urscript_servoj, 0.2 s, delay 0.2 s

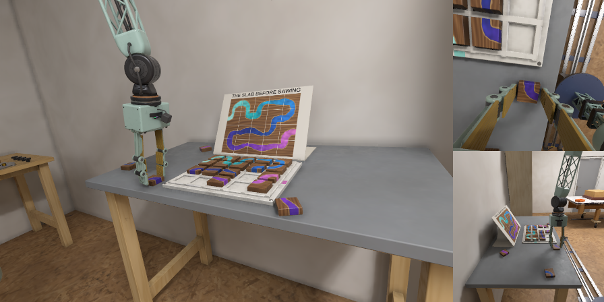R joints 35 41 128 26 18 31, 520 -285 855, 0 16 -99, -100 1 0, 63. Torso joints 155. Base. Camera 20 -909 1102, 82 51 -25, 50 -86 -11
servoj([0.6060, 0.7203, 2.2308, 0.4457, 0.3098, 0.5457])
rq_move(164)
set_torso([0.155])
set_base([0.000, 0.000, 0.0000])

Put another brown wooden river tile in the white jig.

servoj([0.6049, 0.7220, 2.2292, 0.4390, 0.3095, 0.5509])
rq_move(190)
set_base([0.000, 0.000, 0.0002])
